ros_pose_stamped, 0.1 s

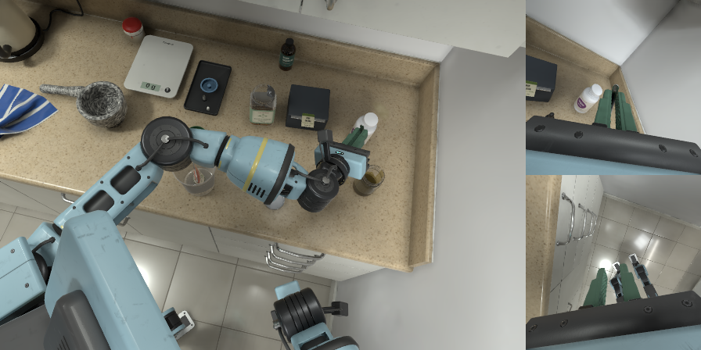R 415 -58 128, 7 -1 -100, -26 -96 -1, 22. L 761 179 238, 91 33 -25, 41 -81 41, 8. Base. Camera 323 0 962, 24 28 -93, 84 -55 5
right_pose: {position: {x: 0.4148, y: -0.0584, z: 0.1280}, orientation: {x: 0.990, y: -0.133, z: 0.035, w: 0.002}}
right_gripper: {position: 0.0217}
left_pose: {position: {x: 0.7610, y: 0.1787, z: 0.2376}, orientation: {x: 0.732, y: 0.303, z: 0.610, w: 0.030}}
left_gripper: {position: 0.0084}
base: {forward: 0.0000, left: 0.0000, turn_left: 0.000}

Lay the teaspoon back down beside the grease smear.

right_pose: {position: {x: 0.4146, y: -0.0582, z: 0.1283}, orientation: {x: 0.990, y: -0.133, z: 0.035, w: 0.002}}
left_pose: {position: {x: 0.7417, y: 0.2225, z: 0.2273}, orientation: {x: 0.721, y: 0.392, z: 0.561, w: 0.107}}
left_gripper: {position: 0.0058}
base: {forward: 0.0001, left: -0.0001, turn_left: 0.000}
